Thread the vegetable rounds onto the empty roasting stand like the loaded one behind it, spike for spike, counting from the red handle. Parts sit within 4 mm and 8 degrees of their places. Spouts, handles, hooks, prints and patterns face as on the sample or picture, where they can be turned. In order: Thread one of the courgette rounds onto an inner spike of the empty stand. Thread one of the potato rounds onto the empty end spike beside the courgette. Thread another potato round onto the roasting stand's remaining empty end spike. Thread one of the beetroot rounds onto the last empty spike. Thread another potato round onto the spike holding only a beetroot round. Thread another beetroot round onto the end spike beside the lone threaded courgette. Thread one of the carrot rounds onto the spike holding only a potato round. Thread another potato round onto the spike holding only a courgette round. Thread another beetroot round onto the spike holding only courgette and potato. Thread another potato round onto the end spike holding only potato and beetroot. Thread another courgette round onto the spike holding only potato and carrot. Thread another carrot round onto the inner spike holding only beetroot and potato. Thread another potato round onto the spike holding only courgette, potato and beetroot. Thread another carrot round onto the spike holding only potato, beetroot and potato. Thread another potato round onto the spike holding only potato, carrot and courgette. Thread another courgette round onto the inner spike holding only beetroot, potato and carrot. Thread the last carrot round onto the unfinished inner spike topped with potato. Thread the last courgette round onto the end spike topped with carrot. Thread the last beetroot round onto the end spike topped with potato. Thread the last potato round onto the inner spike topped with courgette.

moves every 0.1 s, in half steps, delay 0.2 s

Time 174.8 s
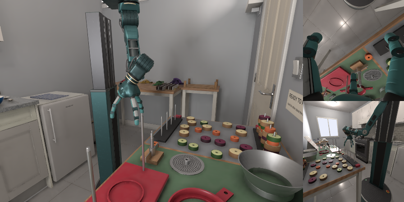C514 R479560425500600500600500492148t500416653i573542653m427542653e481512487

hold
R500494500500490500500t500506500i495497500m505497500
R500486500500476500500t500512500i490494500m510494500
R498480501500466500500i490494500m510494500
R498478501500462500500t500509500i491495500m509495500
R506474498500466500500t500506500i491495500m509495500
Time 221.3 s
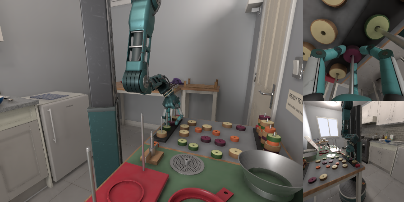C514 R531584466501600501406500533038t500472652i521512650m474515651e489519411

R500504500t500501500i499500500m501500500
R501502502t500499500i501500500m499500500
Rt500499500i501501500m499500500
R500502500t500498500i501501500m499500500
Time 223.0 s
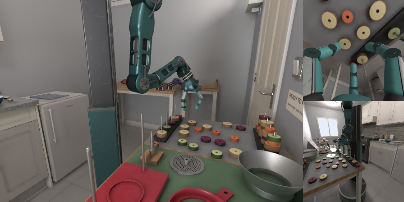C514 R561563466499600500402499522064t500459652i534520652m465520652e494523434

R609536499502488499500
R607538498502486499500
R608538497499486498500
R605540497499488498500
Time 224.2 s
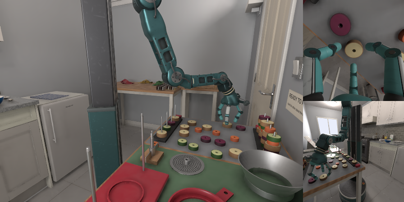C514 R610582464500600500400500502064t500459652i534520652m465520652e529518446

R498514501t500503500i498499500m502499500
R498526501t500505500i496498500m504498500
R498524501498500501500t500505500
R500514500t500505500i496498500m504498500
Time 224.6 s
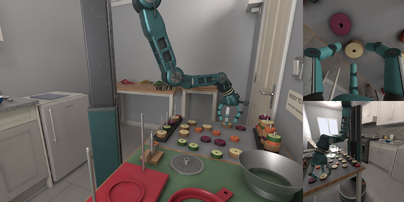C514 R610584464500600500400500502062t500461653i534520652m466520652e529518446

Rt500505500i496498500m504498500
Rt500505500i496498500
Rt500505500i496498500m503498500
Rt500505500i496498500m503498500
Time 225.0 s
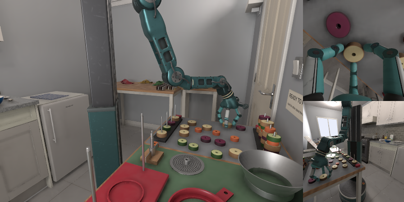C514 R610586464500600500400500502051t500467652i529517652m470517652e530518446

Rt500501500i501500500m503498500
R500496500t500505498i495497498m505497498
R497480500t500513495i483490493m515491494
R490460501500502500500t500522491i473484487m525486488
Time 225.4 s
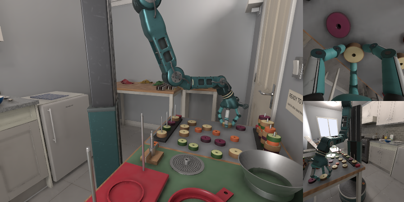C514 R610586464500600500400500502047t500470653i528516652m472516652e530518446

R464442501500504500500t500523490i471483485m527485486
R434436503500508500500i472484485
R410438503500510500500
R398446503500512500500
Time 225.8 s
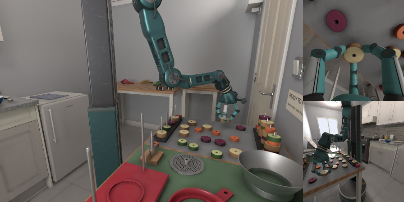C514 R603576465500600500400500505043t500472652i526515652m473515651e522520445

R390454504500512503500
R390460504500512503500
R390464504500514503500
R389468505498514501500
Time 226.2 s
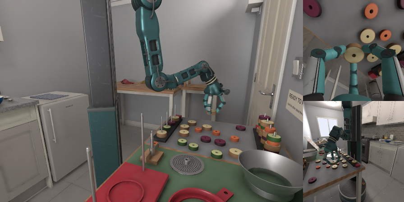C514 R582565465501600500401501513043t500472652i526515652m473515651e506523440

R386468505498514501500
R386470505501512502500
R386472505501512502500
R388474504500512503500
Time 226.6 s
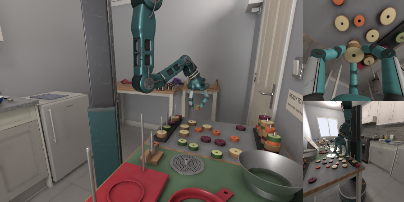C514 R558559466501600500403501523043t500472652i526515652m473515651e492523431

R393480504500512503500
R406486504500512503500
R432500503500510503500
R459510501
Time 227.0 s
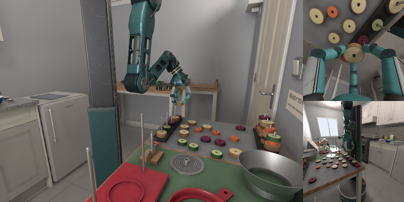C514 R537554467501600500405501531043t500472652i526515652m473515651e489521419

R480512501
hold
hold
hold
